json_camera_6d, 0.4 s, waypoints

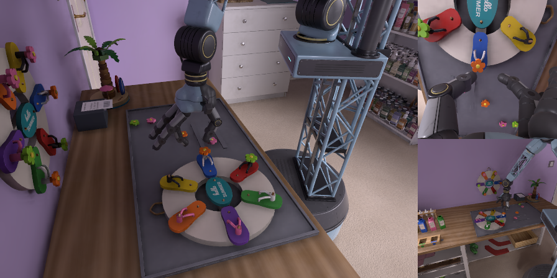R -40 -3 828, -2 85 52, -94 15 -29, 45, tips 0 -35 176, 30 124 157, 0 33 178, -30 125 157. Camera 579, 1 -82 -57
{"arm": {"position": [-0.040, -0.003, 0.828], "rotation": [0.332, 0.498, -0.801, -0.943, 0.155, -0.295], "gripper": 0.045, "thumb": [0.000, -0.035, 0.176], "index": [0.030, 0.124, 0.157], "middle": [0.000, 0.033, 0.178], "ring": [-0.030, 0.125, 0.157]}}

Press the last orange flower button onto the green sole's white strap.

{"arm": {"position": [-0.092, -0.062, 0.956], "rotation": [0.354, 0.530, -0.771, -0.935, 0.189, -0.300], "gripper": 0.046, "thumb": [0.000, -0.035, 0.176], "index": [0.030, 0.124, 0.157], "middle": [0.000, 0.033, 0.178], "ring": [-0.030, 0.126, 0.156]}}
